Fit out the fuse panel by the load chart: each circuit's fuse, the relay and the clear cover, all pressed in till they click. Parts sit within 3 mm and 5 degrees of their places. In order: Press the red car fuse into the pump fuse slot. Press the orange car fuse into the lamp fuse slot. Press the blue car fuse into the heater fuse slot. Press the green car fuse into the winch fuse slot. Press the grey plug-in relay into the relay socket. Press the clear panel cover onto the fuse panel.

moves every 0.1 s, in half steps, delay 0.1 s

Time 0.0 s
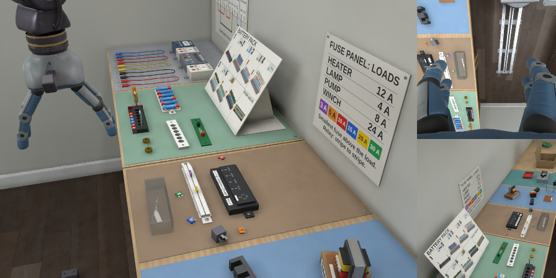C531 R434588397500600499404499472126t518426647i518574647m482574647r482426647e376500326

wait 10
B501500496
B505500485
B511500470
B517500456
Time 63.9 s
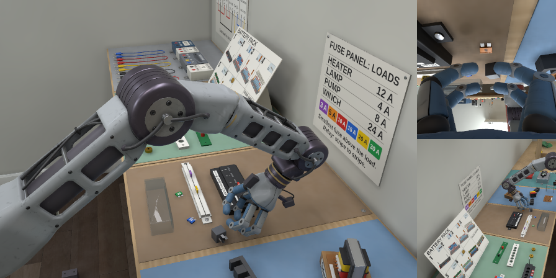C531 R510664418436576490516500401021t518481631i518519631m482519631r482482631e475570388

R502500500
hold
R502502500500498500500
R502504500
hold
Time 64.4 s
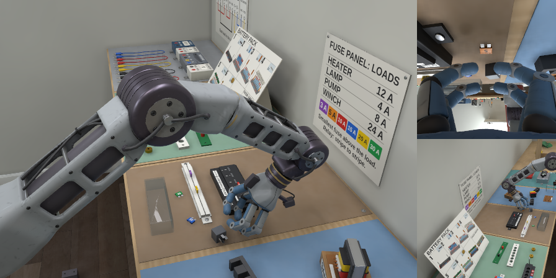C531 R510664418436576489517500401021t518481631i518519631m482519631r482482631e475570388

hold
hold
R500510500
R502520500
R502526498500498500500
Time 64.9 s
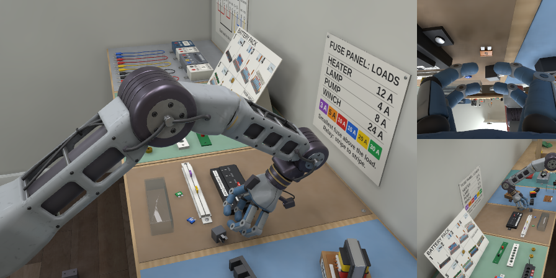C531 R510666418436576489517500401021t518481631i518519631m482519631r482482631e476571389

R502524498t500503500i500498500m500498500r500502500
R500516500t500506500i500495500m500495500r500505500
R500508500m500495500r500505500
R500506500t500504500i500495500m500495500r500505500
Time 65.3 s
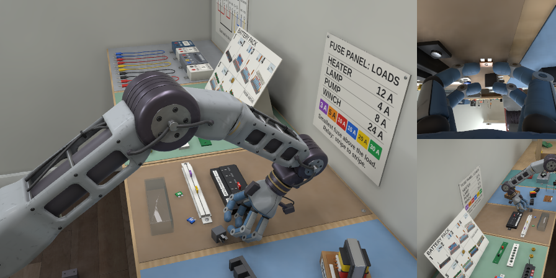C531 R510670418437576489518500402015t518485631i518516631m482516631r482484631e477573389

Rt500498500i500501500m500495500r500505500
Rm500495500r500505500
Rm500495500r500505500
R500504500i500500501m500495500r500505500
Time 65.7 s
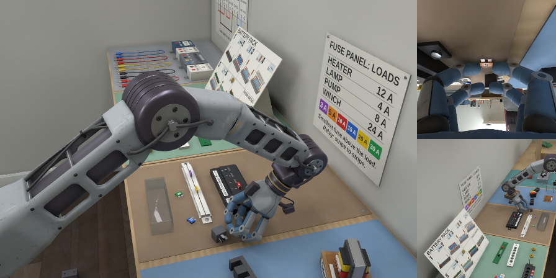C531 R511670418437577489518500402015t518485630i518516630m482511631r482490631e477573389

Rm500495500r500505500
R500502500t500501500i500499500m500498499r500502499
R500500500t500503499i500496498m500496497r500504497
R500494500
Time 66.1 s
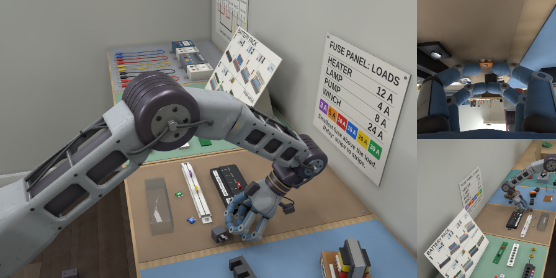C531 R511670418437577489518500402015t518484630i518516630m482507631r482493631e477573389

R500486500t500504499i500494498m500495497r500505497
R500482500i500496499m500497498r500503498
R500482500i500497500m500498499r500502499
R500488500t500503499i500497499
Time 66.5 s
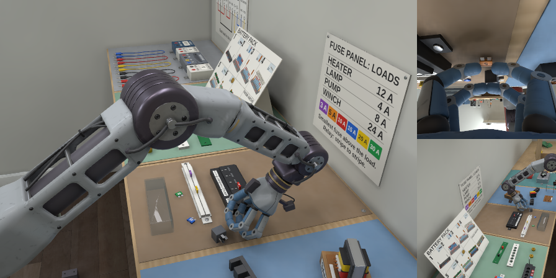C531 R511667418437577489518500402013t518486630i518515630m482506630r482494630e476572389

Rt500502499
Ri500496498
hold
hold
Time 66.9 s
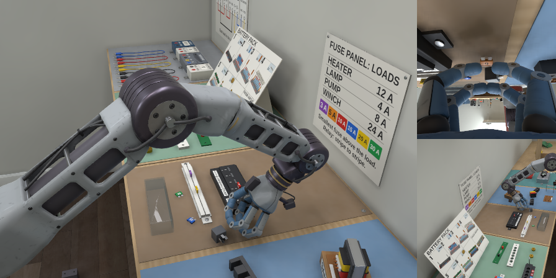C531 R511666418437577489518500402013t518486630i518515631m482506630r482494630e476571389

R500504500
R500508500
R500514500
R500514500
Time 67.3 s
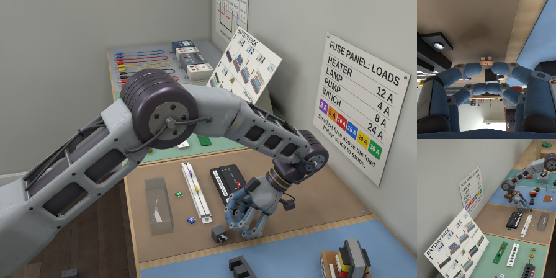C531 R511667418437576489518500402013t518486630i518515631m482506630r482494630e476572389

R500514500
R500510500i500497498
R500508500t500501500i500499500m500499500r500501500
Rt500499500i500501500m500501500r500499500
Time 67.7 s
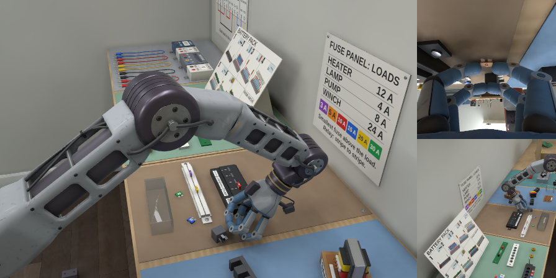C531 R511669418437576489518500402013t518486630i518515630m482507630r482494630e477573389

hold
Rt500498500i500501500
Ri500502501m500501500r500499500
Rt500496501i500505501m500503500r500497500
Rt500493501i500508501m500508500r500492500
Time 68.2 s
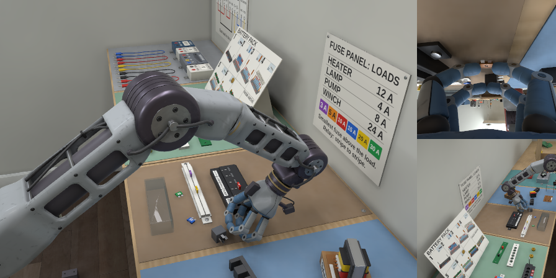C531 R511670418437577489518500402015t518485630i518516630m482508630r482492630e477573389

Rt500493501i500509501m500510500r500490500
Rt500494501i500508501
Rt500496501i500507501
hold
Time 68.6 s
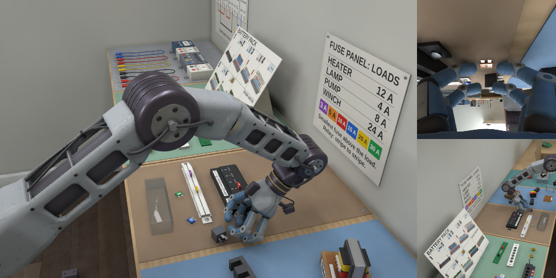C531 R511670418437577489518500402028t518479630i518523630m482517630r482483630e477573389

hold
Rt500502501i500502501
Rt500504500i500497501
Ri500496500
hold
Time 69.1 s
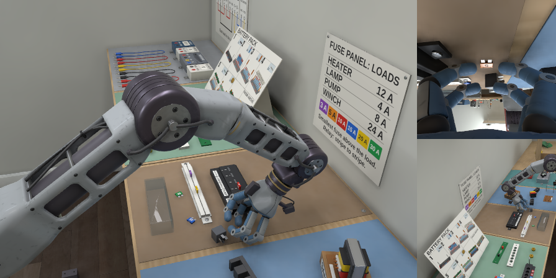C531 R511670418437577489518500402029t518480631i518525630m482518630r482482630e477573389

Ri500495500
Rt500499500i500500501
R500500500t500501499i500498499m500496498r500504498
R500492500500502498500t500503499i500496499m500494498r500505498
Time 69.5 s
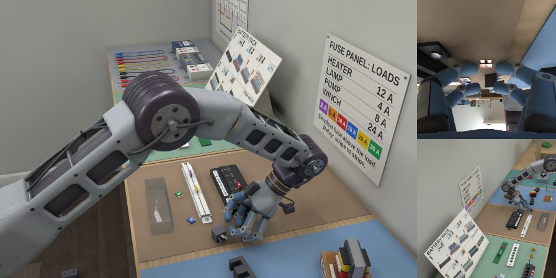C531 R511670418437577489518500402024t518481630i518521630m482518630r482482630e477573389

R500482500501506496500m500495498
R502474500501514492500t500500501i500498501m500503501r500497501
R504474503502520490500m500505502r500496502
R504484503502518490500
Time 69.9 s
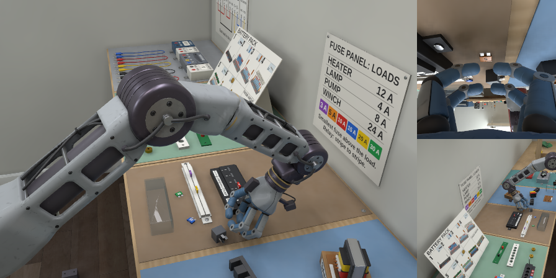C531 R511666418439579493511500401019t518483630i518518630m482515629r482485629e475570388

R502496500499512492500m500502501r500498501
hold
R500500500500502498500
hold
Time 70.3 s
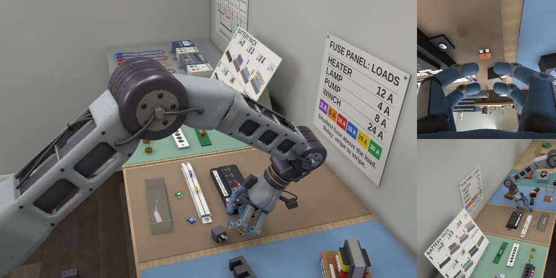C531 R511665419443582498504500400020t518482630i518518630m482518630r482482630e473566386

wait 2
R498502500500496502500
R496504499499492506500
R496506499499488508500
R494508499498484510500
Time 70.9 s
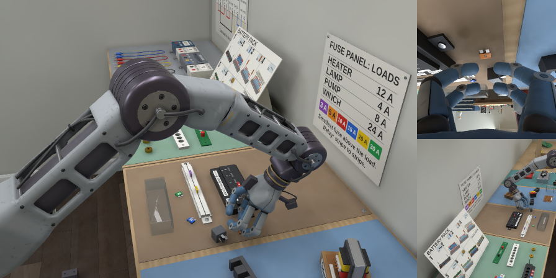C531 R511665419442581496506500400020t518482630i518518630m482518630r482482631e473567386

R494508499501484508500
R494512499499486508500
R498514500
R500520502t500502500i500499500m500498500r500502500
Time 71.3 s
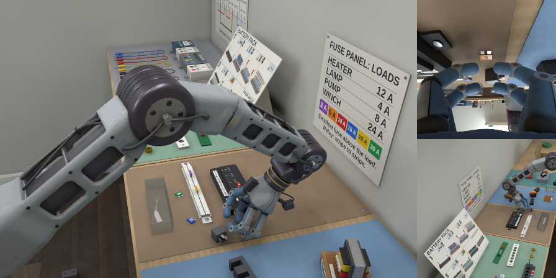C531 R510667418438577490517500401020t518482630i518518630m482518630r482482631e475570389

R500514500t500506500i500495500m500495500r500505500
R500508500t500505500
Rt500504500i500495500m500495500r500505500
Rt500498500i500501500m500495500r500505500
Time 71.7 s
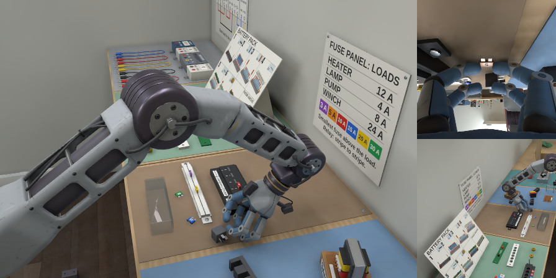C531 R510670418437577489518500402014t518486631i518516631m482515631r482485631e476572390

Rm500495500r500505500
Rm500495500r500505500
Rm500495500r500505500
Rm500495500r500505500
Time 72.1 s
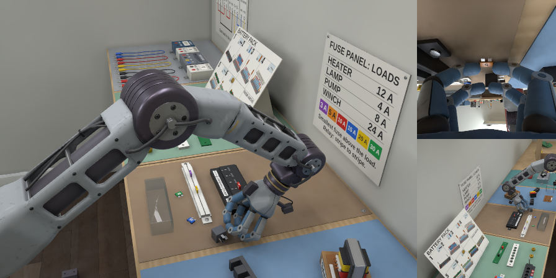C531 R510670418437577489517500402016t518484630i518516630m482509631r482491631e476572389

Rt500501500i500498500m500499499r500501499
R500498500t500504499i500495498m500497497r500503497
R498492500m500497497r500504497
R498484500t500504499i500495498m500496498
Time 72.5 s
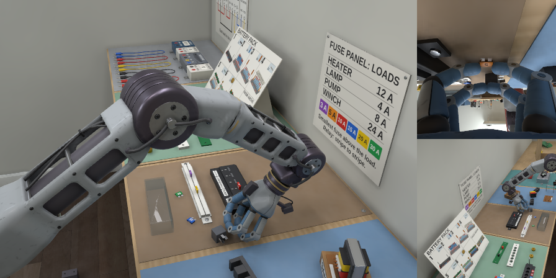C531 R510669418437577489517500402014t518485630i518515630m482507630r482493630e476572389

R500480500t500502499i500497499m500498499r500502499
R500482500
R500490500
hold
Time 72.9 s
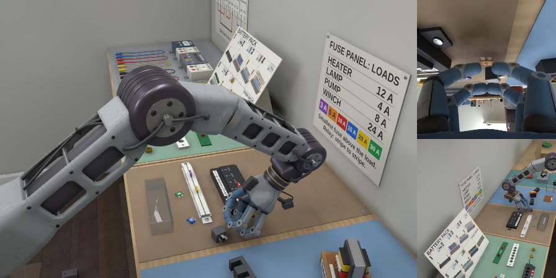C531 R510666418437577489517500402013t518486630i518515630m482507630r482494630e475570389

hold
hold
R503496507500484502500
R505492515500464502500
R511488530500438502500
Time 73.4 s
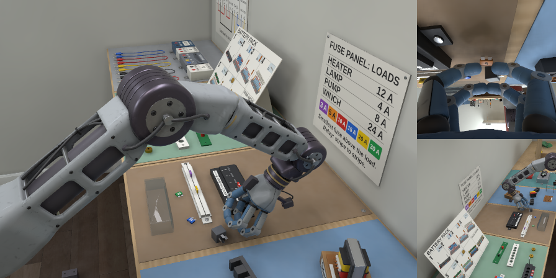C531 R510665418437577486521500402013t518486630i518515630m482507630r482494630e475571390

R515484539498416502500
R518482548498400502500
R519478552498392502500
R521476554496390501500t500503499i500496499m500497499r500503499
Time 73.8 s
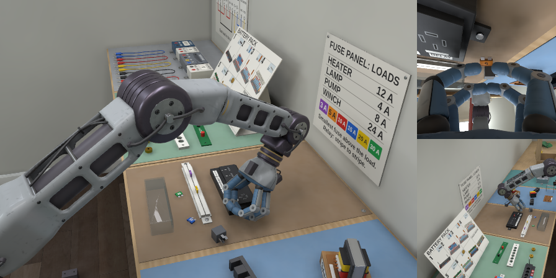C531 R513662425453576455569500428013t518486630i518515630m482507630r482494630e472577403

R523478555496390499500i500495499m500496499r500504499
R523480555496392499500t500504498i500494498m500496498r500504498
R522482557496392499500t500505498i500493497m500495498r500505498
R522488559496390497500
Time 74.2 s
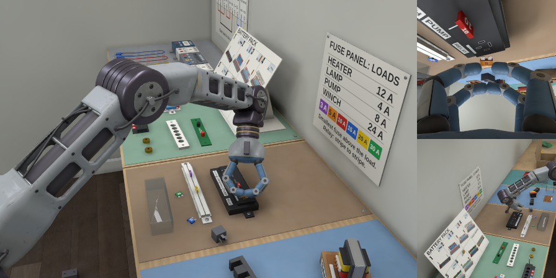C531 R519658435498574433600500497013t518486631i518515631m482506630r482494630e459574415

R522492559498390498500
R520498560498390498500
R519500562499390496500
R517500562499390496500
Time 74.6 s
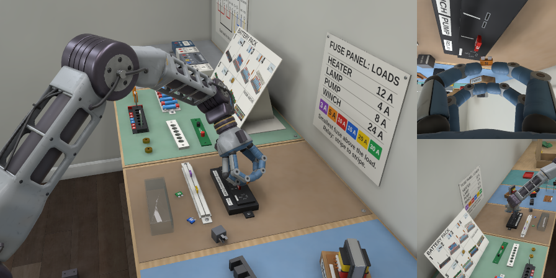C531 R526656448547572450573501569013t518486631i518515631m482506630r482494630e446562415

R518500560500392498500
R515506555500400498500
R512514549502412498500
R506532534502436498500
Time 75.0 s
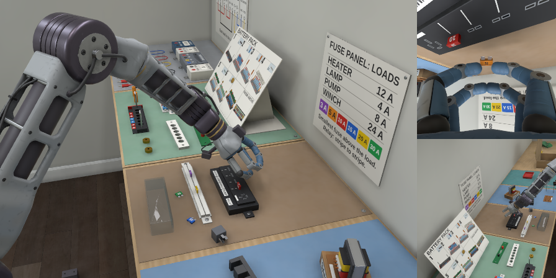C531 R530656463571571495506501600013t518486631i518515631m482506630r482494630e441552407

R505544517502462500500
R501546506t500504498i500494498
R500532500t500503498i500496498m500497499r500503499
R498516498502500500500i500495498
